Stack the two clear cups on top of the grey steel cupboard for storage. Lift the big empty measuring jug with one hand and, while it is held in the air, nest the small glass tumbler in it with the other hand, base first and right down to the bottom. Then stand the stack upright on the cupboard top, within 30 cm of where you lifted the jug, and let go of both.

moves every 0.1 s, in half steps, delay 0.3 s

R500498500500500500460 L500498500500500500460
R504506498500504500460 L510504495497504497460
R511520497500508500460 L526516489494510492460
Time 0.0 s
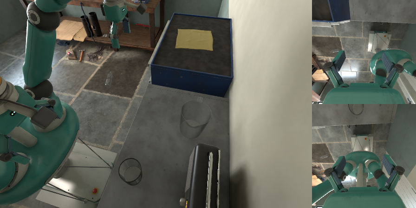C553 R440575287500600500474500403096e381555273 L469581392500600500474500403096e406557391

R521536495500514500460 L546532483491514486460
R530548495500520497460 L561542478488518481460
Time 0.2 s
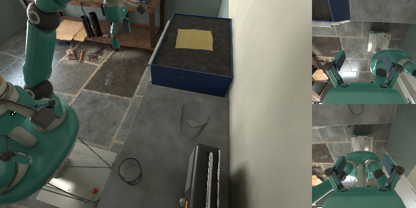C553 R440575287500600500474500403093e381555273 L470581391500600500474500404094e407557391

R534556493500522497468 L571548473484520477467
R532556492500522497500 L575550472482520475500
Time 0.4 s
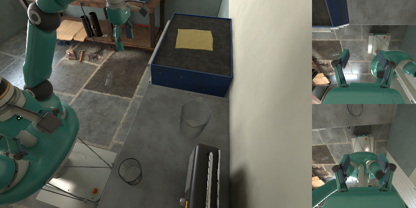C553 R442579287500600500470500405070e381555272 L474584390504600497469498405071e407558391

R534556493501522499500 L579552470483518474500
R535558492501522499500 L581554469482516472500
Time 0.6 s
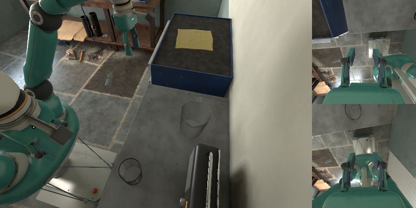C553 R446585286501600500462500407041e381555271 L481589387511599491462496408043e408558392

R535558492501522499500 L581554469482512472500
R534556493501522499500 L582552470483508471500
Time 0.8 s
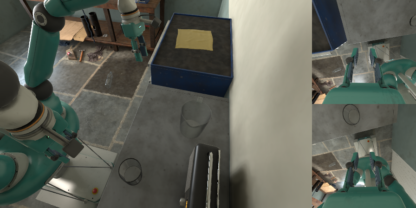C553 R448590286501600500456500410031e382556269 L487593385517597485457494410031e409559393

R534556493501522499500 L582554470483506471500
R534558493501522499500 L581554469485502472500
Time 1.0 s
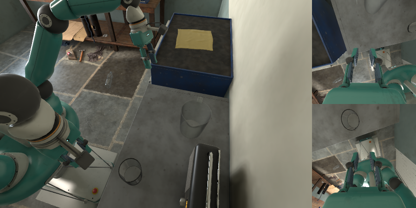C553 R454599284502600500447501415031e384557269 L499601380527593475449492414031e412561394

R534558493503522497500 L582554470486498471500
R532558492503522497500 L582554470488496472500
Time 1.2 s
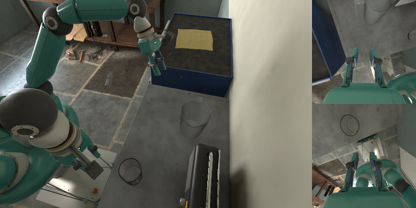C553 R457605284502600501440502420031e386559268 L508608377536588469446493416031e414563394

R532556492501522499500 L579552470489492474500
R534554493501522499500 L579552470492490473500
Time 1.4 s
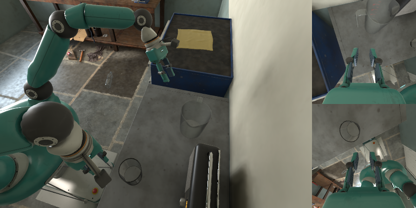C553 R462612283502600501433502426031e389561268 L517614373545582464445493417031e418566394

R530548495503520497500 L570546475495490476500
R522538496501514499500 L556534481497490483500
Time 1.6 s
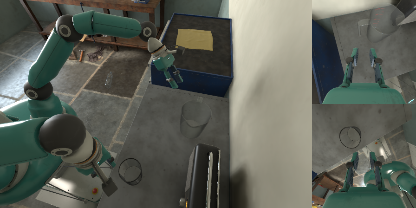C553 R465619282503600502427504432031e392563267 L526620370553576461446495416031e422570394

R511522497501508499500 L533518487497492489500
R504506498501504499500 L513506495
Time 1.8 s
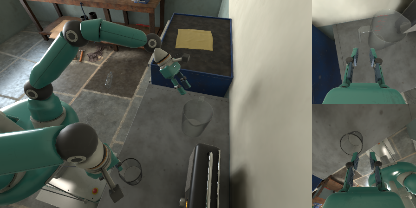C553 R469625281504600502421504438031e395566267 L535627367561569462449498414031e427574392

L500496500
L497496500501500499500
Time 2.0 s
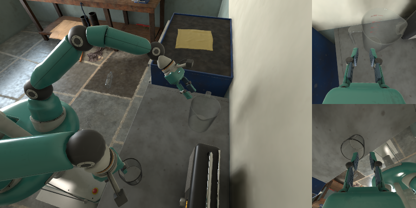C553 R471629281504600503419505442031e398568267 L539629365565566463451499413031e431578391

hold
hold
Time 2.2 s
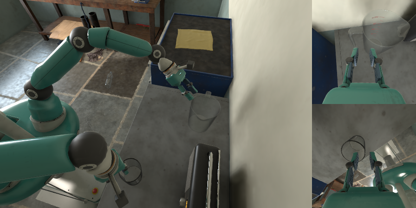C553 R472630280504600503418505443031e398569266 L541631365567564463453499412031e432579390

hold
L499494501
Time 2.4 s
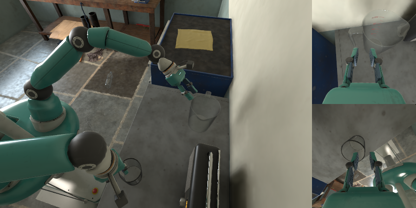C553 R472630280504600503418505443031e398569266 L541631365567564464453500412031e431579390

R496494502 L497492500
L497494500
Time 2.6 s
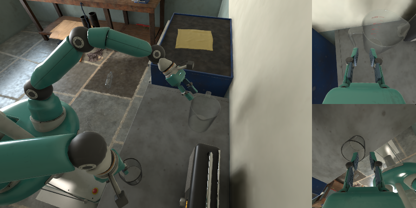C553 R472630280504600503418505443031e398569266 L541631365567564464453500412031e431579390

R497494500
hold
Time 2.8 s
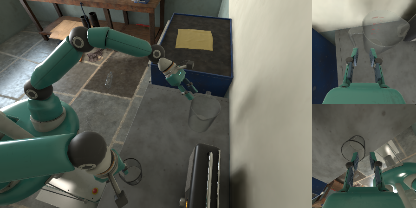C553 R472630280504600503418505443031e398569266 L541630365567564464453500412031e431579390

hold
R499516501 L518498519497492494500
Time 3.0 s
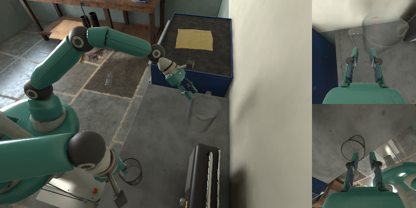C553 R471629280504600503418505443031e398568266 L541630365567564464453500412031e431579390

R499534501 L540502534494484489500
R499542501 L552516526494484489500
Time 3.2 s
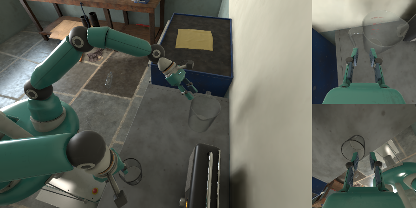C553 R471629280504600503418505443031e398568266 L541630365567564464453500412031e431579390

R500542500 L557526509497488492500
R500536500 L552528494
